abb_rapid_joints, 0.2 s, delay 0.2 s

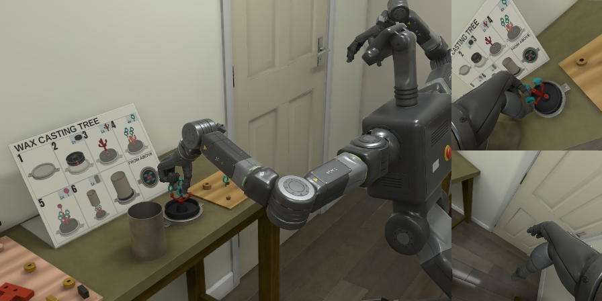R joints 156 79 -91 115 -78 105 -143, 345 -366 281, 0 0 -100, 100 0 0, 96, tips 15 -12 123, 21 106 124, 4 106 125, -13 107 122, -28 104 102. L joints 96 87 -70 96 86 -71 9, 483 505 97, 0 0 -100, -100 1 0, 9, tips 15 -30 124, 15 -63 126, 6 -44 74, -10 -41 66, -22 -39 59. Torso joints 192. Base. Camera -438 1416 787, 58 -70 -41, -78 -62 -4
T_ROB_R: MoveAbsJ [155.5,79.4,-90.9,115.0,-78.4,105.3,-142.8], vmax, fine, tool0;
T_ROB_R: g_MoveTo 96.0;
T_ROB_R: Set_thumb [14.9,-12.0,123.1];
T_ROB_R: Set_index [21.1,105.6,124.2];
T_ROB_R: Set_middle [3.9,106.3,125.3];
T_ROB_R: Set_ring [-12.5,106.7,121.6];
T_ROB_R: Set_little [-28.2,104.3,102.2];
T_ROB_L: MoveAbsJ [96.0,86.8,-70.0,96.2,85.8,-70.5,9.2], vmax, fine, tool0;
T_ROB_L: g_MoveTo 8.6;
T_ROB_L: Set_thumb [15.3,-30.0,124.3];
T_ROB_L: Set_index [15.1,-63.3,125.8];
T_ROB_L: Set_middle [6.4,-43.8,74.1];
T_ROB_L: Set_ring [-10.2,-40.6,66.0];
T_ROB_L: Set_little [-21.7,-39.4,59.3];
Set_torso [192.0];
Set_base [0.0,0.0,0.0];

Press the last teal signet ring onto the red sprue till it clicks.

T_ROB_L: MoveAbsJ [97.4,86.8,-67.4,105.6,84.2,-75.2,18.3], vmax, fine, tool0;
T_ROB_L: g_MoveTo 11.4;
T_ROB_L: Set_thumb [15.3,-28.0,124.3];
T_ROB_L: Set_index [14.4,-65.4,126.1];
T_ROB_L: Set_middle [6.3,-43.9,73.9];
T_ROB_L: Set_ring [-10.2,-40.7,66.2];
T_ROB_L: Set_little [-21.1,-39.5,58.8];
